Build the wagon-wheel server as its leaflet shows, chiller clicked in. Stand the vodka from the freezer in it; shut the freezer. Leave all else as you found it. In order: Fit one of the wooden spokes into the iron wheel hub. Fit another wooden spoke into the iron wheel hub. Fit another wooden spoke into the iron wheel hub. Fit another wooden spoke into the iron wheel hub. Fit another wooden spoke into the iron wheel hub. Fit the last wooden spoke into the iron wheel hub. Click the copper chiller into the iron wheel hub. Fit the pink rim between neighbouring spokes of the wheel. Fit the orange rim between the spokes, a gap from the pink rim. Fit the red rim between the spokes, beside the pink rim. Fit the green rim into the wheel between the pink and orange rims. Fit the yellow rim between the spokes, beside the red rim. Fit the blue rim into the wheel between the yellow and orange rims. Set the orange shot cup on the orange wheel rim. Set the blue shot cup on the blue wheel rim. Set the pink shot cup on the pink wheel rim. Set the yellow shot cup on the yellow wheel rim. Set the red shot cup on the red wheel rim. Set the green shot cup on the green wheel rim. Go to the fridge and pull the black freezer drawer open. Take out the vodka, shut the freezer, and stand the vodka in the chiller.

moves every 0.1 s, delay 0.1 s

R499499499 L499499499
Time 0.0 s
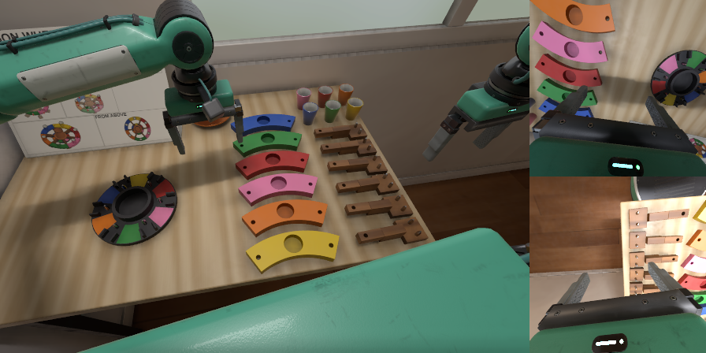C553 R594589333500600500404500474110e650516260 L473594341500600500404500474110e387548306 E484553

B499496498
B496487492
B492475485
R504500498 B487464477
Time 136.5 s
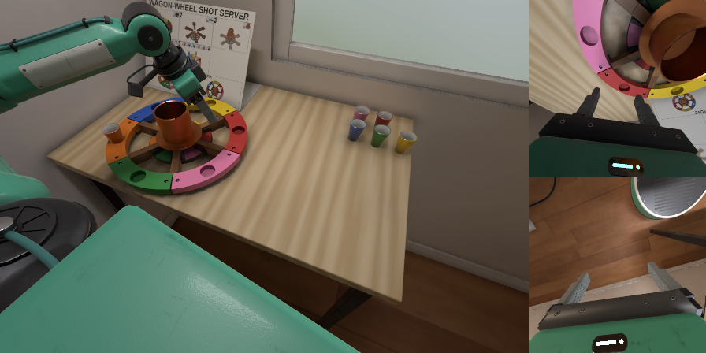C550 R638590230500600500415500553110e623517140 L470594381531594516453500588065e368555327 E532550

L560509502498500505500
L560509503497500505500
L559510504497500505500
L559509506498500504500
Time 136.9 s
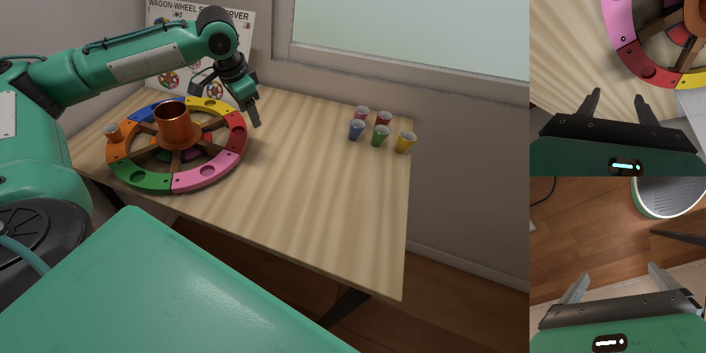C550 R638590230500600500415500553110e622517140 L496598381523597512453500588065e391561350 E532550

L560509508498500504500
L559509509497500505500e568502527
L558509511497500505500
L558508512498500504500
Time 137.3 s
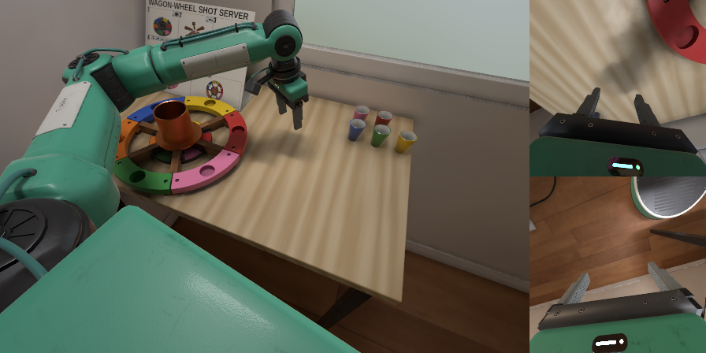C550 R638590230500600500415500553110e622517139 L522603385515599507453500588065e419564364 E532550

L558509513498500504500
L558509514498500505500
L557509515498500505500
L554508515498500504500
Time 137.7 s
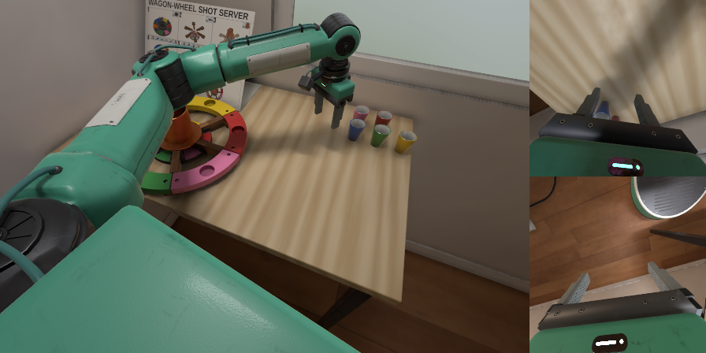C550 R638590230500600500415500553110e622517139 L548607390507600504453500588065e449564369 E532550

L550508514498500504500
L542507512498500503500
L529504509499500502500
L515502506
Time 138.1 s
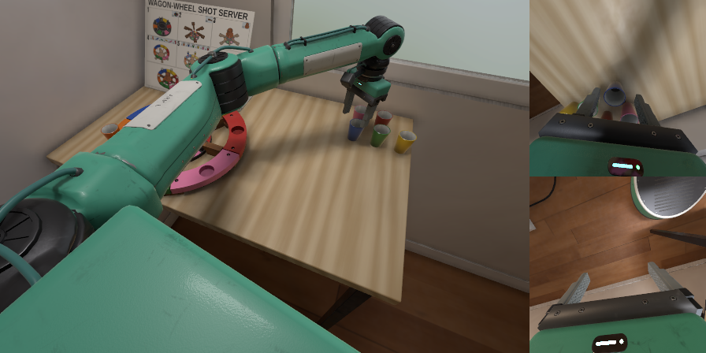C550 R637590230500600500415500553110e621517139 L568611395500600500453500588065e477563364 E532550

L504500503
hold
L498499501
hold
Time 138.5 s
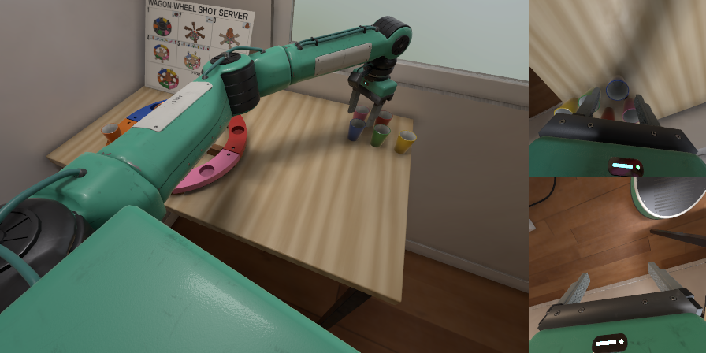C550 R637590230500600500415500553110e622517139 L571611396500600500453500588065e484563362 E532550

L499503500e501499499
L498509500e502501500
L497514500
L497517500
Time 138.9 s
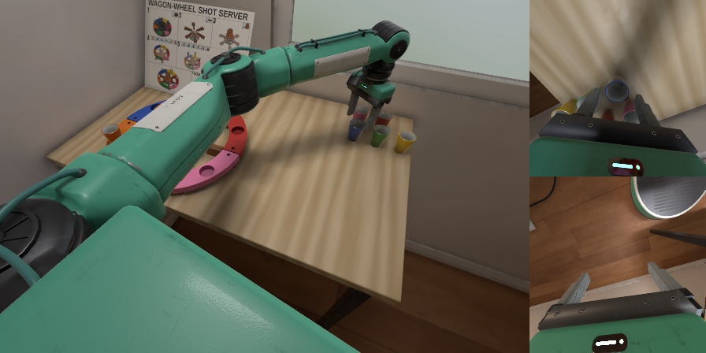C550 R637590230500600500415500553110e622516139 L571614397500600500453500588065e484562362 E532550

L498516500
L498515500
L499509500500500500460
L499504499500500500460
